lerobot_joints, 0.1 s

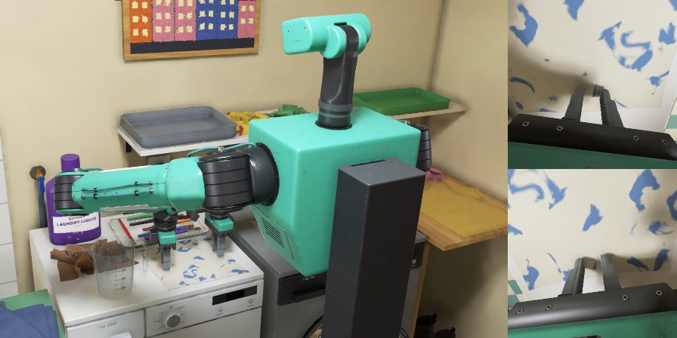R joints 73 11 -107 80 76 -68 -16, 561 20 21, -1 0 -100, 100 1 -1, 26. L joints 70 39 -102 95 70 -67 -41, 557 198 21, 1 0 -100, -98 22 -1, 25. Torso joints 784. Base. Camera -952 776 991, 80 -46 -38, -48 -88 5
{"right_j1.pos": 73.2, "right_j2.pos": 10.8, "right_j3.pos": -106.7, "right_j4.pos": 80.2, "right_j5.pos": 76.2, "right_j6.pos": -68.1, "right_j7.pos": -16.0, "right_grip.pos": 23, "left_j1.pos": 70.3, "left_j2.pos": 39.1, "left_j3.pos": -102.4, "left_j4.pos": 95.2, "left_j5.pos": 70.5, "left_j6.pos": -66.8, "left_j7.pos": -40.7, "left_grip.pos": 23, "t1.pos": 783.9, "forward.pos": 0.0, "left.pos": 0.0, "turn_left.pos": 0.0}

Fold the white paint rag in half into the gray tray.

{"right_j1.pos": 73.3, "right_j2.pos": 10.7, "right_j3.pos": -106.6, "right_j4.pos": 80.2, "right_j5.pos": 76.4, "right_j6.pos": -68.3, "right_j7.pos": -16.1, "right_grip.pos": 46, "left_j1.pos": 70.5, "left_j2.pos": 39.1, "left_j3.pos": -102.3, "left_j4.pos": 95.1, "left_j5.pos": 70.9, "left_j6.pos": -67.0, "left_j7.pos": -41.1, "left_grip.pos": 46, "t1.pos": 783.9, "forward.pos": -0.1, "left.pos": -0.1, "turn_left.pos": 0.0}
